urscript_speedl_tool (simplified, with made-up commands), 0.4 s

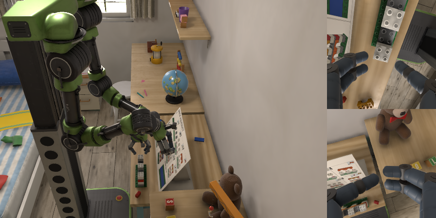R 57 893 884, 51 85 -13, -14 -7 -99, 6, tips 0 -12 129, 12 11 130, -12 11 131. L -106 1180 1152, 2 100 0, -97 2 -24, 44, tips 0 31 145, 12 -30 147, -12 -30 146. Base. Camera 1305, 1 61 80, 100 -2 0

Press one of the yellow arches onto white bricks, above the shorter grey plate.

right: speedl(in_tool([0.000, -0.002, -0.001, 0.00, 0.00, 0.00]), a=5)
right: rq_move(242)
right: set_thumb([0.000, 0.000, 0.000])
right: set_index([0.000, 0.000, 0.000])
right: set_middle([0.000, 0.000, 0.000])
left: speedl(in_tool([-0.265, -0.068, 0.030, -0.02, -0.02, -0.68]), a=5)
left: rq_move(166)
left: set_thumb([0.000, 0.000, 0.000])
left: set_index([0.000, 0.000, 0.000])
left: set_middle([0.000, 0.000, 0.000])
set_base([0.000, 0.000, 0.000])
